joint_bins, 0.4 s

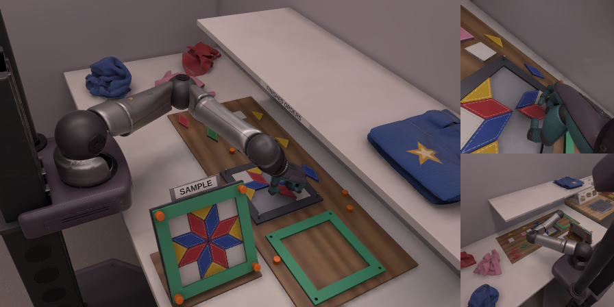R joints -27 97 -91 105 133 87 -78, 558 -160 28, 0 3 -100, 100 1 0, 18, tips 17 24 107, 17 68 108, 6 45 64, -10 42 58, -21 41 52. Torso joints 644. Base. Camera -6 -810 851, 38 67 -64, 89 -45 7

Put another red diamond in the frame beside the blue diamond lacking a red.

129 128 131 128 131 129 124 6 128 128 128 128 128 128 128 128 128 128 128 128 128 128 128 128 128 128 128
